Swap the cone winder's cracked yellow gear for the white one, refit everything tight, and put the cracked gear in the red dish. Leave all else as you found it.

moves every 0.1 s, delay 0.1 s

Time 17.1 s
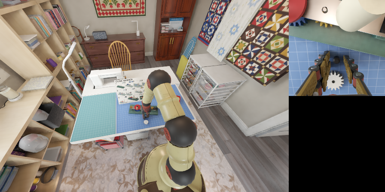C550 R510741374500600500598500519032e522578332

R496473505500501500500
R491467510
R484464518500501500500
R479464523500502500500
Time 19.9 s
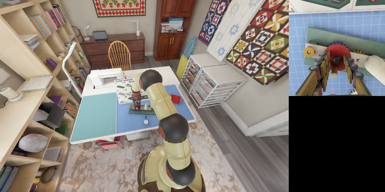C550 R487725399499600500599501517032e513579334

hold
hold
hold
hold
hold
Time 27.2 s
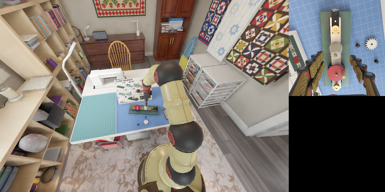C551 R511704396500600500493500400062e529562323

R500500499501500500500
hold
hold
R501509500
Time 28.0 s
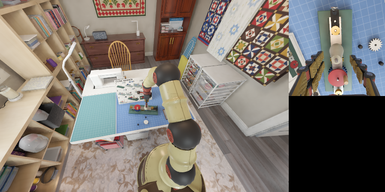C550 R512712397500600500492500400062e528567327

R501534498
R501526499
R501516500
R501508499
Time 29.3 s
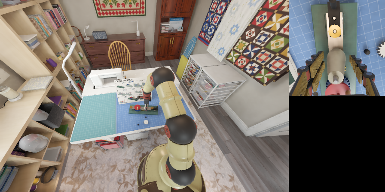C550 R512727397500600500492500400059e526576334

hold
hold
hold
hold
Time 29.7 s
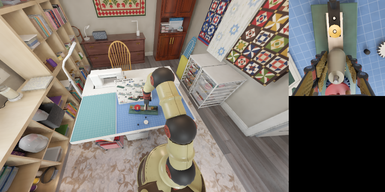C550 R512727397500600500492500400044e526576334

hold
R501500499500500500490
R501499499
R501495499
R501490499
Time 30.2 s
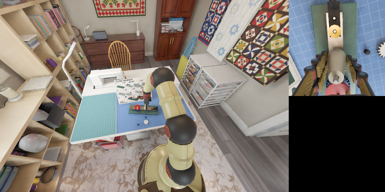C551 R512727397500600500492500400044e526576334

R501482499
R500475499
R500466499
R501459500
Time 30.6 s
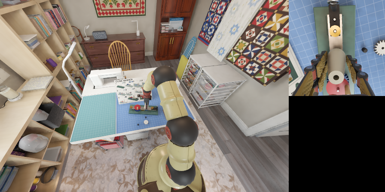C551 R512720396500600500492500400044e527571330

R501456499
R500460498
R495471495
R490483490
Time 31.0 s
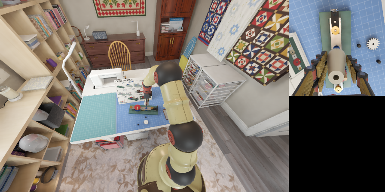C550 R512703397500600501492501400044e529562323

R482500480
R475511474
R471522469
R470526469
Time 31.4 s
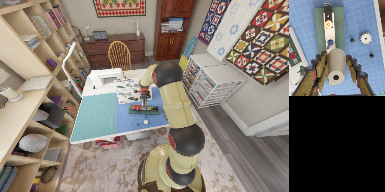C550 R504701390500600500492500400044e526559318

R472530469
R473532470
R474534472500499501500
R476535473
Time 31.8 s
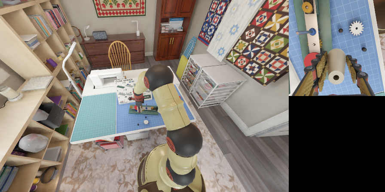C550 R492713378501600500492500400044e518563318

R479535476
R483533480
R489527487
R495519493
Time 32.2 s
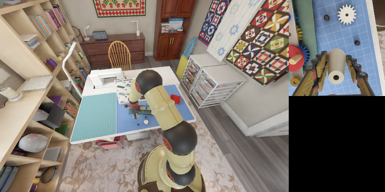C550 R483727369501600500493500400044e509570320

R499509498
R501503499
R501500499500500500500
R501500499
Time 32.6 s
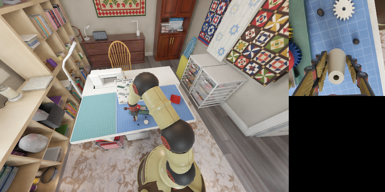C550 R481732367500600500493500400044e507573321

hold
R501501500
R501506500
R502511499
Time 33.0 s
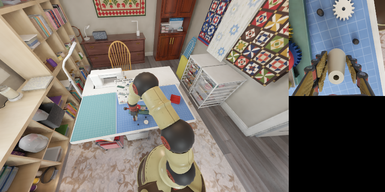C550 R481732367500600500493500400044e507573321

R502513499
R501511499
R501507500
R501505499
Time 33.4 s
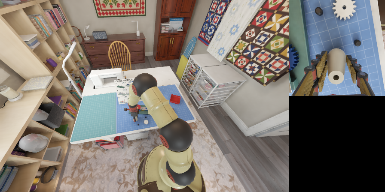C550 R481736367501600500493500400044e506576323

R501504499
R501503499
R501502500
hold
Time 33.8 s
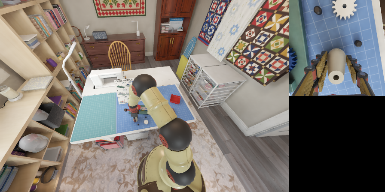C550 R481738367500600500493500400044e505577324

hold
R501501500500500500540
R501501499500500500540
R501501499500500500540
R501501499500500500540
R501501500500500500540
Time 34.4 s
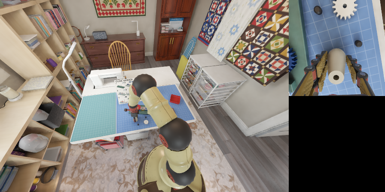C550 R481738367500600500493500400045e505578324

R501500500500500500538
hold
hold
hold
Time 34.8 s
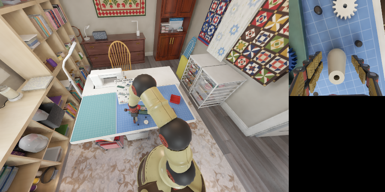C550 R481738367500600500493500400075e505578324

hold
hold
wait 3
R501497499
R501491499
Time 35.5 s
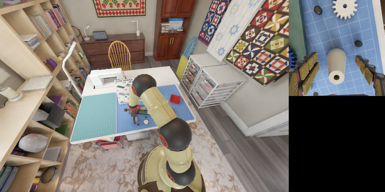C550 R481738367501600500493500400088e505578324

R501481499
R501470499
R501463500
R501460500
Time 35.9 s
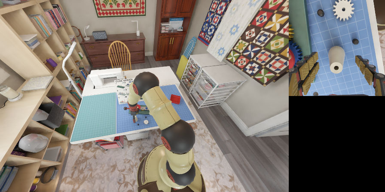C550 R481729367500600500493500400088e508572320

R502465504
R502473513
R504484525
R506492538
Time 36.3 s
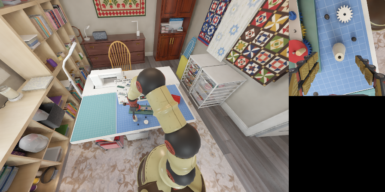C550 R482716371500600500493500400088e511564316

R508500544
R509505547
R508509544
R507513539501501500500
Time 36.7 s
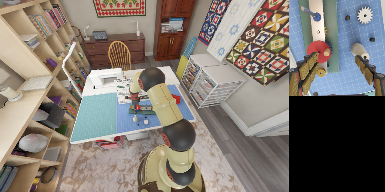C550 R485716388500600499493499400088e513568323

R505516528
R504516516
R502512507
hold
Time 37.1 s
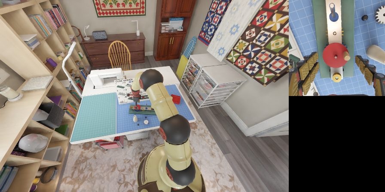C551 R487722399500600499492499400088e514577331

hold
hold
hold
R501508500
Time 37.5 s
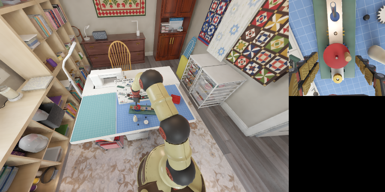C550 R487722399500600500492500400088e513578332

R501515500
R501518499
R501513499
R502507498
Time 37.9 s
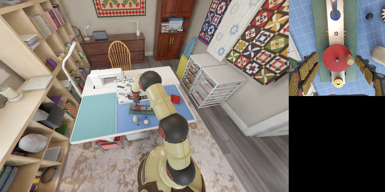C551 R486727399500600500492500400088e513581334

hold
R501500499
hold
R501501500500500501474
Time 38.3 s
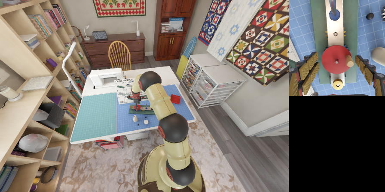C550 R487728399500600500492500400088e512581334

hold
R501500499500500500500
R501500499
hold
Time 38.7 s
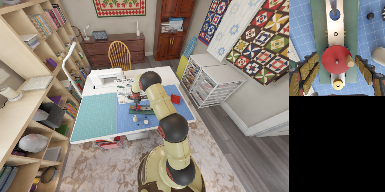C551 R486729399500600500492500400083e513582334

hold
hold
hold
hold
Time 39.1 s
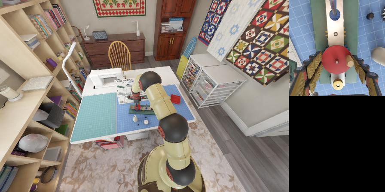C550 R487729399500600500492500400069e513582334

hold
R501500499500500500490
R501496499
R501489499
R501480499
